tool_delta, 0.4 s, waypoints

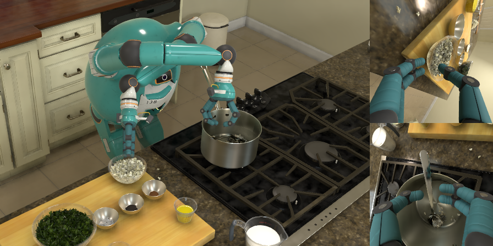R 174 1010 1418, -2 87 -49, -83 26 50, 27, tips 0 -22 129, 12 22 130, -12 21 131. L -124 1105 1377, 5 68 -73, 4 -73 -68, 25, tips 0 22 145, 12 -20 146, -12 -21 146. Camera 2108, 3 58 82, 100 -6 0

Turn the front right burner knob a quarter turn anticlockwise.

R519504486498496505499t500500500i500499500m500499500 L500500492500500500501t500500499i500500500m500500500
